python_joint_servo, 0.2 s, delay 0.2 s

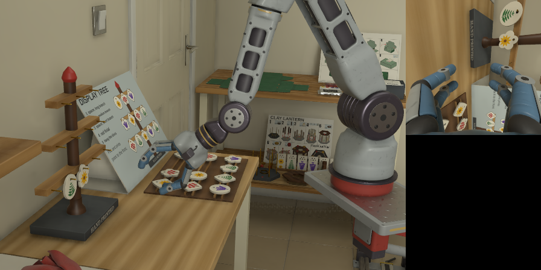R joints 5 27 139 25 -37 -3, 822 -111 111, 70 -32 -64, 54 -34 77, 63, tips 18 -39 146, 18 40 146, -18 39 146, -18 -40 146. Torso joints 385. Base. Camera 1152 1109 614, -33 -89 -30, -94 34 2
arm.servo_j([0.088, 0.464, 2.429, 0.437, -0.646, -0.049])
arm.gripper.move(0.063)
arm.move_thumb(0.018, -0.039, 0.146)
arm.move_index(0.018, 0.040, 0.146)
arm.move_middle(-0.018, 0.039, 0.146)
arm.move_ring(-0.018, -0.040, 0.146)
torso.move(0.385)
base.move(0.000, 0.000, 0.000)

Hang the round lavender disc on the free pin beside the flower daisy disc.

arm.servo_j([0.266, 0.320, 2.482, 0.280, -0.247, 0.004])
